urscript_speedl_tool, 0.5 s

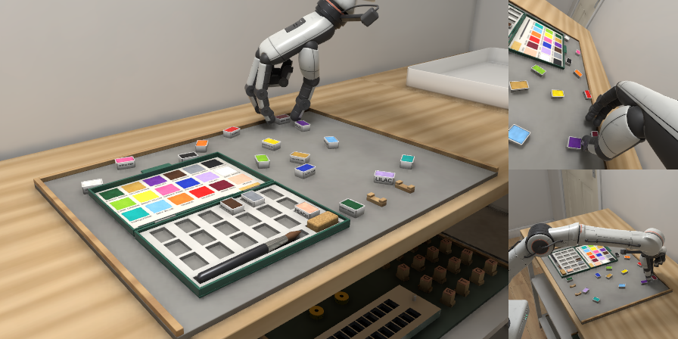R 54 300 951, -5 100 6, -99 -4 -9, 30, tips 21 41 177, 34 93 179, 9 93 178, -14 57 94, -31 56 84. Base. Camera 339, 0 41 91, 100 1 0

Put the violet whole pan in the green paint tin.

speedl(in_tool([0.019, -0.038, -0.025, 0.02, 0.05, 0.00]), a=5)
rq_move(198)
set_thumb([0.000, 0.000, 0.000])
set_index([0.000, 0.000, 0.000])
set_middle([0.000, 0.000, 0.000])
set_ring([0.000, 0.000, 0.000])
set_little([0.000, 0.000, 0.000])
set_base([0.000, 0.000, 0.000])
